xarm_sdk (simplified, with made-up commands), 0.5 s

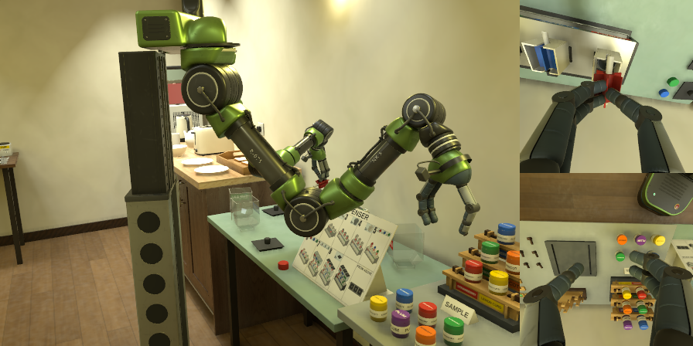R 563 -470 1161, 0 1 -100, -45 89 1, 65, tips 0 -41 145, 12 40 146, -12 40 146. L 513 648 1004, 19 8 -98, -44 90 -1, 0, tips 0 7 145, 12 -7 146, -12 -7 146. Base. Camera 124 -1396 1494, 5 97 -22, 100 -6 -4
right.set_servo_cartesian([563.5, -469.7, 1160.6, 179.4, 0.1, -152.9])
right.set_gripper_position(435)
right.move_thumb(0.0, -41.4, 145.3)
right.move_index(11.5, 40.2, 146.3)
right.move_middle(-11.5, 40.2, 146.4)
left.set_servo_cartesian([512.6, 647.9, 1003.5, -179.6, 12.0, -154.0])
left.set_gripper_position(0)
left.move_thumb(0.0, 7.0, 144.5)
left.move_index(11.5, -7.0, 146.1)
left.move_middle(-11.5, -7.2, 146.0)
base.move(0.0, 0.0, 0.0)

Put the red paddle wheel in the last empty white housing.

right.set_servo_cartesian([563.4, -469.8, 1160.5, 179.4, 0.2, -152.9])
right.set_gripper_position(437)
right.move_thumb(0.0, -41.3, 145.4)
right.move_index(11.5, 40.5, 146.3)
right.move_middle(-11.5, 40.5, 146.4)
left.set_servo_cartesian([517.5, 648.3, 982.9, -179.9, 10.2, -159.6])
left.move_thumb(0.0, -11.1, 135.3)
left.move_index(11.5, 9.9, 138.1)
left.move_middle(-11.5, 7.9, 138.2)
base.move(0.0, -0.1, 0.0)
